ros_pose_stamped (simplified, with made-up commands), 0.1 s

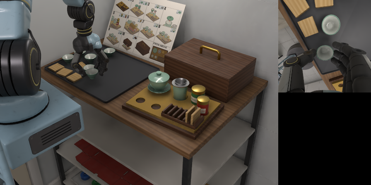R 544 384 70, 4 -1 -100, 95 -31 4, 51, tips 0 -37 176, 30 32 178, 0 38 178, -30 34 178. Base. Camera -197 -745 838, 56 62 -56, 73 -68 -3
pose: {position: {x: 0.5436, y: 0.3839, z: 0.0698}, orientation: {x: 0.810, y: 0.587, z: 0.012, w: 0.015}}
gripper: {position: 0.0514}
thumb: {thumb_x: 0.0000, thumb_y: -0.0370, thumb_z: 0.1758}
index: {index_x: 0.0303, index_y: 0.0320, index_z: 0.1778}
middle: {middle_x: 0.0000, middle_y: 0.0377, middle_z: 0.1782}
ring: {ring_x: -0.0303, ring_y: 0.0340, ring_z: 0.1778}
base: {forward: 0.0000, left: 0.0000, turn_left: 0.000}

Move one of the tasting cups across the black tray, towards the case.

pose: {position: {x: 0.5874, y: 0.3526, z: 0.0726}, orientation: {x: 0.767, y: 0.642, z: 0.013, w: 0.014}}
gripper: {position: 0.0364}
thumb: {thumb_x: 0.0000, thumb_y: -0.0325, thumb_z: 0.1751}
index: {index_x: 0.0303, index_y: 0.0312, index_z: 0.1782}
middle: {middle_x: 0.0000, middle_y: 0.0324, middle_z: 0.1775}
ring: {ring_x: -0.0303, ring_y: 0.0335, ring_z: 0.1781}
